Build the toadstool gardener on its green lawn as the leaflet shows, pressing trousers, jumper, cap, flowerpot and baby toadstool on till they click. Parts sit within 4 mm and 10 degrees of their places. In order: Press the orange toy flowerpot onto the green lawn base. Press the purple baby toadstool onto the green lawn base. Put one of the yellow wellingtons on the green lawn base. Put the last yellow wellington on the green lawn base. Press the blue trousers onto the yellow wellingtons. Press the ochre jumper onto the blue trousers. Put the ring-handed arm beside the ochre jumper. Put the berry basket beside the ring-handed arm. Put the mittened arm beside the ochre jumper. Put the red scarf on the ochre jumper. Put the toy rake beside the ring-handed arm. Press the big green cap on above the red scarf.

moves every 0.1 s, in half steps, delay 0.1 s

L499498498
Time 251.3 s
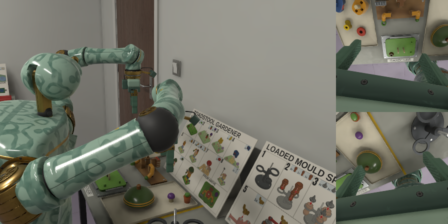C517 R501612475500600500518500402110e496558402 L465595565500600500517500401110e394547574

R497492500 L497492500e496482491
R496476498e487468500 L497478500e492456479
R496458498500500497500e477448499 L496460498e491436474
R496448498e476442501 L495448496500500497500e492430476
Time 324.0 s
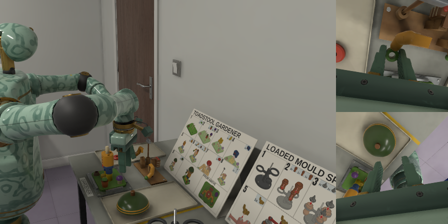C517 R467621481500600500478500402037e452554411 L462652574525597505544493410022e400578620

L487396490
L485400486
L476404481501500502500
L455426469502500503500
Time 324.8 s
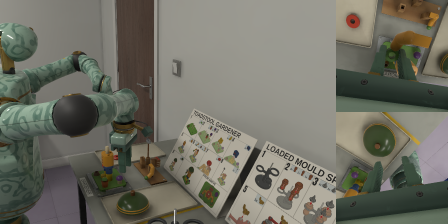C517 R467621481500600500478500402037e452554411 L445621563523597507544496410022e396553620

L417522445502502506500
L432548456502500506500
L451570467
L470568480
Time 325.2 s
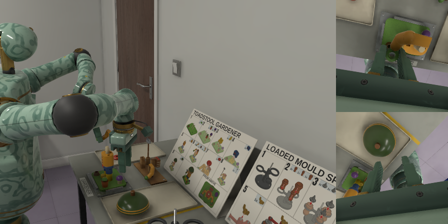C517 R467621481500600500478500402037e452554411 L430629553520597510544500410022e401550614

L483552490
L492528496
L496508498
hold
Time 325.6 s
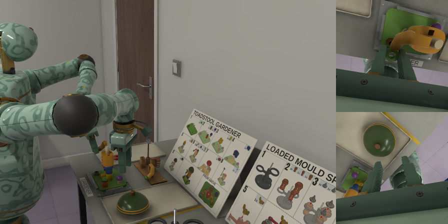C517 R467621481500600500478500402037e452554411 L427638551520598509544500410022e405556612

hold
L502512499503496498500
L503524498505494496500
L500526497
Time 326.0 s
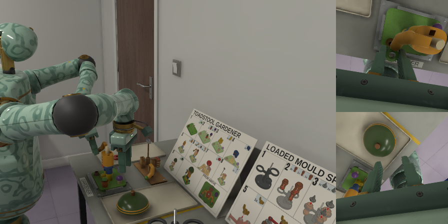C517 R467621481500600500478500402037e452554411 L427640551521597511545501411022e406556611

L499522498
L498522501
L500522500
hold
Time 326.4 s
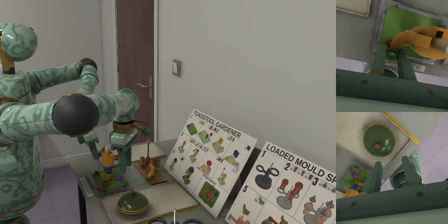C517 R467621481500600500478500402037e452554411 L427645551521597512546501411022e408561609

L499502498
hold
L498500501
L498500501500500500510
hold
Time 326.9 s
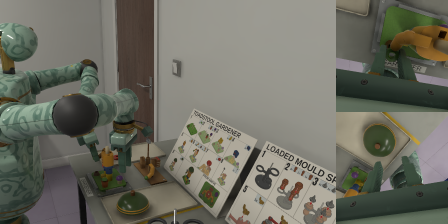C517 R467621481500600500478500402037e452554411 L427646551521597512546501411022e408561609

hold
hold
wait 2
L500472500
L500440500
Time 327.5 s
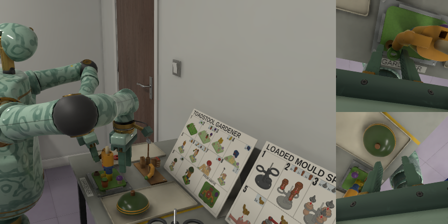C517 R467621481500600500478500402037e452554411 L427644551521597512546501411032e408560609

L506412501
Re500500500 L512398503501500502503e470432507
L532398509
L554412515500500500504
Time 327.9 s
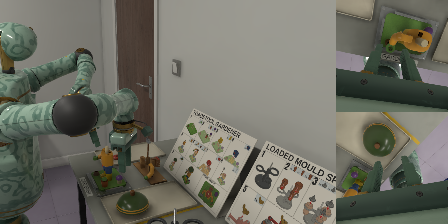C517 R467621481500600500478500402037e452554411 L431624552521597512546501411035e402546611

L580440520
L599466526498500501504
L607486530
L610492531500502500503
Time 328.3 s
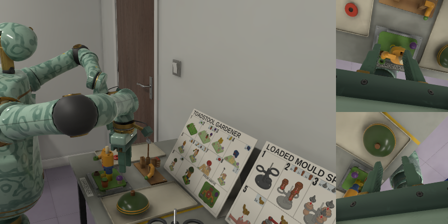C517 R467621481500600500478500402037e452554411 L447616556520597511546501411043e401545611

L607498530
L607504530499502498503
L606514529
L604526530
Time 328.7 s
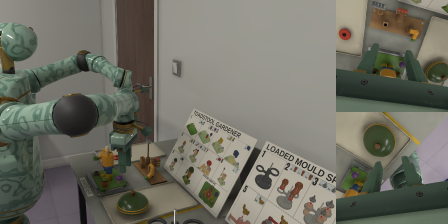C517 R467621481500600500478500402037e452554411 L470616562519598510545501411049e407551607

L589552523
L571578519
L551598515
L533602511
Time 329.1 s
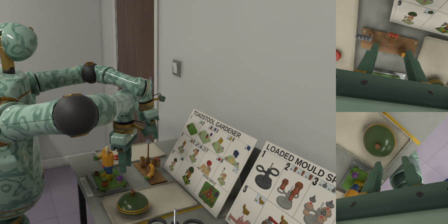C517 R467621481500600500478500402037e452554411 L488630567519598510545501411049e416567598

L519588506
L510564503
L503536500
L500514500500500500500
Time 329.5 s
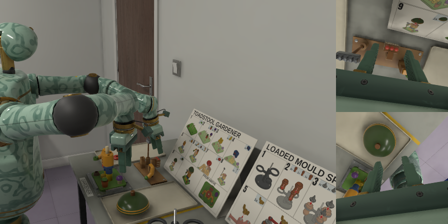C517 R467621481500600500478500402037e452554411 L491644568520597510545501410049e417576595

hold
hold
L499516496502500499500
L498534494503502498500
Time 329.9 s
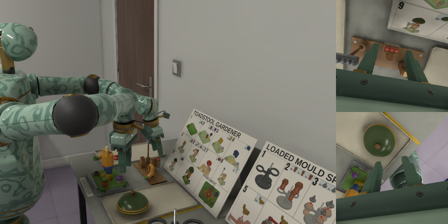C517 R467621481500600500478500402037e452554411 L491646568520597511545501410049e417577594

L496542495
L497538500
L498524501
L500512500
